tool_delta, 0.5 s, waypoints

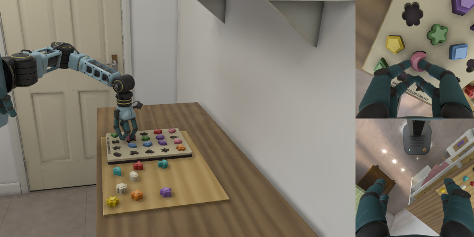R -466 293 744, 0 100 0, 48 0 87, 112, tips 19 -66 131, 19 66 131, -19 66 131, -19 -66 131. L -206 557 1247, 0 100 0, 74 0 -67, 12, tips 19 14 130, 19 -14 131, -19 -5 130, -19 6 130. Base. Camera 1513, 1 36 93, 100 -2 0

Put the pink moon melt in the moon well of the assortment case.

R500500500500500500500 L499499510500500500488t500493497i500513494m500511495r500489495 B501500500
